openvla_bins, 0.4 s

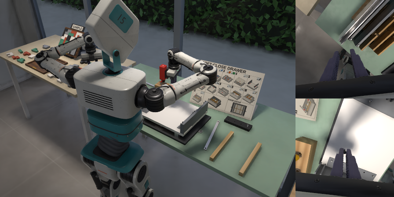R 165 -49 1646, 4 83 55, -43 52 -74, 8. L -354 -158 1720, 3 83 56, 98 -14 16, 32. Base. Camera 1027, -4 -83 -56

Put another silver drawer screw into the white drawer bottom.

73 130 159 126 90 102 0 128 128 128 128 128 128 63 128 128 128
